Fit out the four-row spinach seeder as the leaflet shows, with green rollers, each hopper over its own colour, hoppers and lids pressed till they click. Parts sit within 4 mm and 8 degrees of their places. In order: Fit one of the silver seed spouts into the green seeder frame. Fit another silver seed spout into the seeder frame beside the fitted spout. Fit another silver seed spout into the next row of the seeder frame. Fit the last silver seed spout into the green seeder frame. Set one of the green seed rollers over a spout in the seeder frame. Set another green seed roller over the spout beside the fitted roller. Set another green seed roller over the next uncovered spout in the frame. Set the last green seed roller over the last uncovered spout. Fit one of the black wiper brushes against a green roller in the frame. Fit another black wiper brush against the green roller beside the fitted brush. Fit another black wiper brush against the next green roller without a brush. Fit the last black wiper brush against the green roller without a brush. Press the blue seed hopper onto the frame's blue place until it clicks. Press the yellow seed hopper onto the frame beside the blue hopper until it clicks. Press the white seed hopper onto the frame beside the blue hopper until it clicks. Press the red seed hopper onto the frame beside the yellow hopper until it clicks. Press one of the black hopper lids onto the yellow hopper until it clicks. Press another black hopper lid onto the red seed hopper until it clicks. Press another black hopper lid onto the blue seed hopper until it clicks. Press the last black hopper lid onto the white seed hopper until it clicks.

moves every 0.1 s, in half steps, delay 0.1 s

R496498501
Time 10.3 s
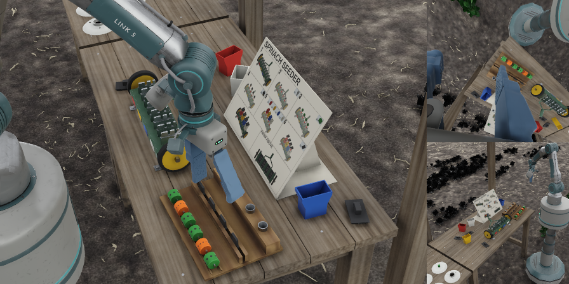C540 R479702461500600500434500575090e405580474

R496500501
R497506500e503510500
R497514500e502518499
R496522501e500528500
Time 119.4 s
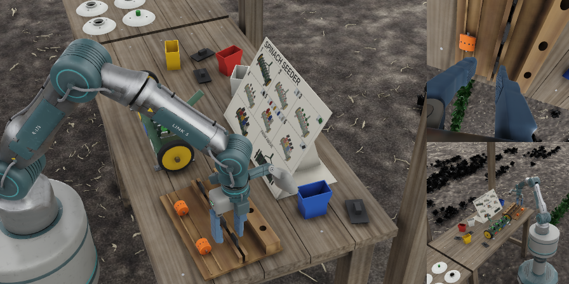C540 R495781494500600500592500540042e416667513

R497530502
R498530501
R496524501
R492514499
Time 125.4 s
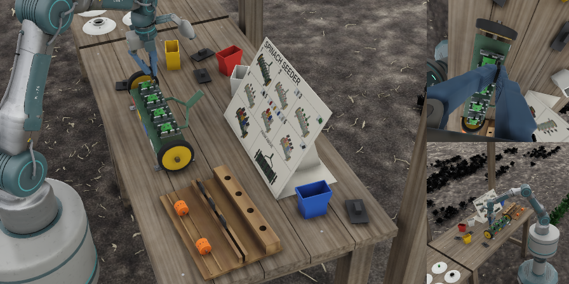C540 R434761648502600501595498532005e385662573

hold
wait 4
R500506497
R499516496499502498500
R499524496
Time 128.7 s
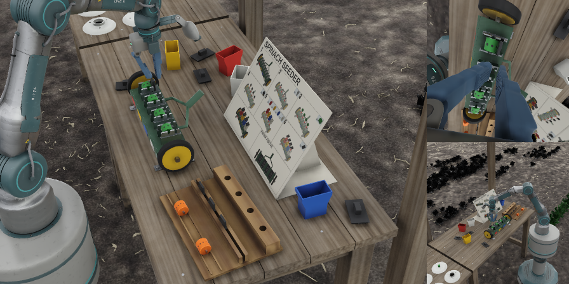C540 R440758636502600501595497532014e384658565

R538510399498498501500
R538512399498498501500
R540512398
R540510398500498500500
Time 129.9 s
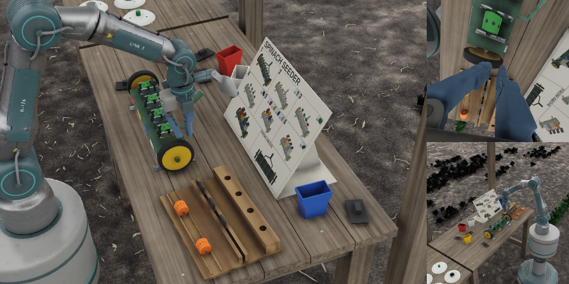C540 R465766571501600501593499537014e388652540

R538512399
R538512399497498500500
R538512399
R539512400497498500500
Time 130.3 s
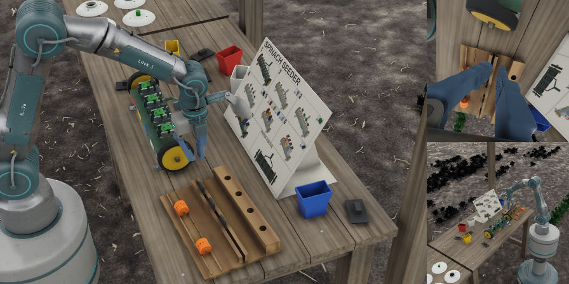C540 R473769550500600501593499538014e394654534

R539512400
R538516402499498498500
R536520403
R535528411497498500500
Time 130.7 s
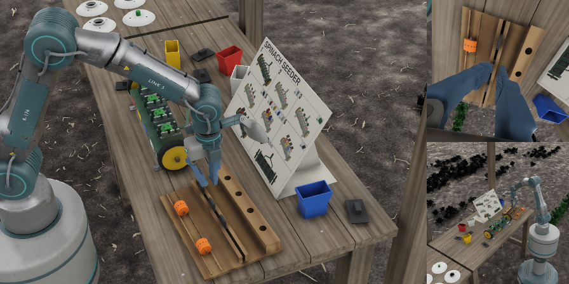C540 R481772528500600501592500539014e401657527

R530534425
R520532446
R513522466
R504510485
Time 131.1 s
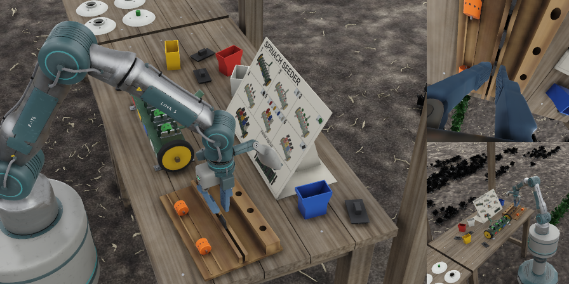C540 R488779512500600500592500540014e409662521

R499500496500498500500
hold
hold
hold
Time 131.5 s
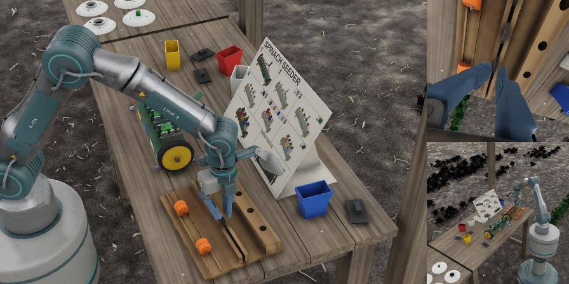C540 R489781510500600500591500541014e411663520

hold
R497498502
R495498503
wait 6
R496510501499502498504
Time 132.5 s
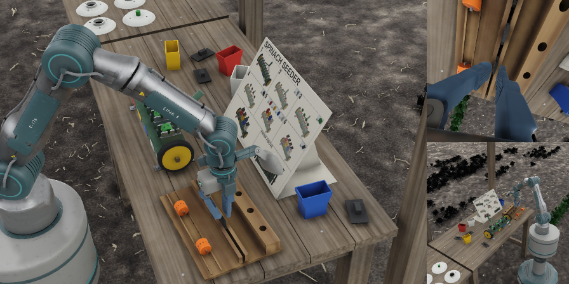C540 R488781510500600500591500541014e411663520

R496522501
R498530501
R498530501
R496524498
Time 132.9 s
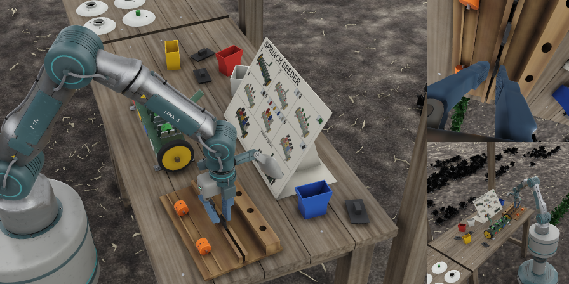C540 R488785510500600500592500540018e413664520

R493514497
R494504499
hold
hold
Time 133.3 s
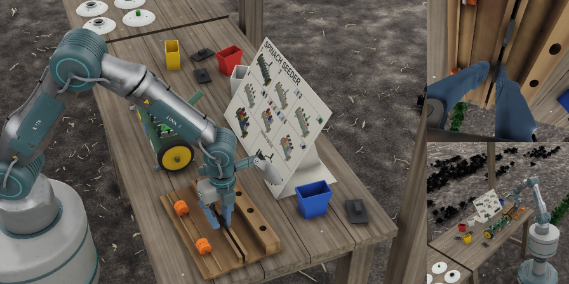C540 R488789510500600500592500540018e414665520

hold
R497498500500500500482
hold
hold
hold
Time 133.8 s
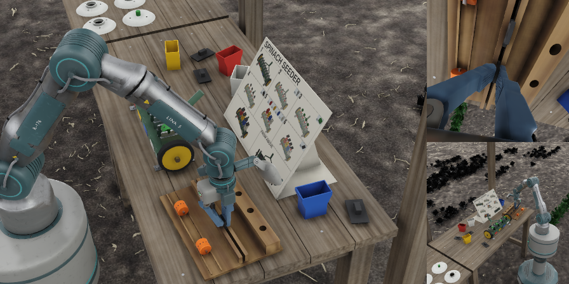C540 R488789510500600500592500540005e414665520

hold
hold
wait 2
R497484500
R497468500
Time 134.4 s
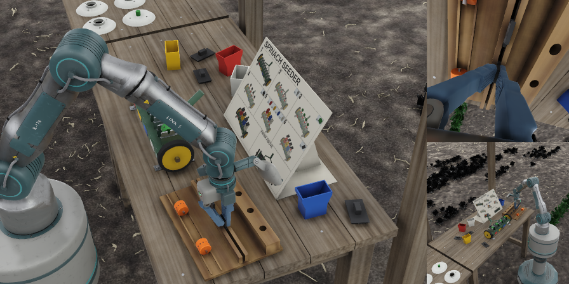C540 R488789510500600500592500540005e414665520

R497440500
R495420506
R482422537
R470438571500502500500
